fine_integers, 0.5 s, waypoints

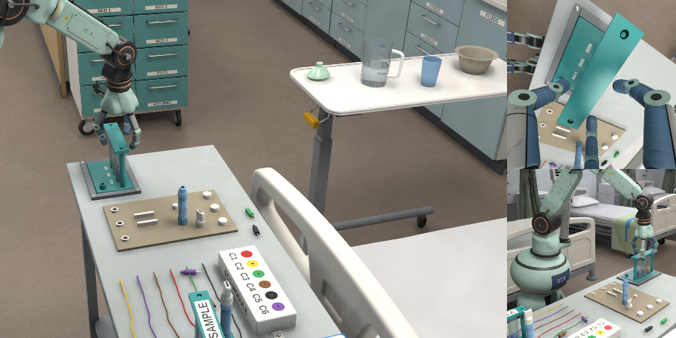R 468 132 130, 2 6 -100, 98 -18 1, 70, tips 0 -43 147, 37 21 146, -37 22 147. Base. Camera -128 -1489 1018, 46 74 -49, 86 -51 5
46776,13213,13041,-23872,-19864,-782,6989,0,-4325,14667,3687,2123,14627,-3705,2189,14684,0,0,0

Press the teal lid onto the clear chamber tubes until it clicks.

44361,15457,14753,-24128,-20199,-147,6986,0,-4353,14677,3691,2139,14619,-3699,2172,14691,-6,1,0
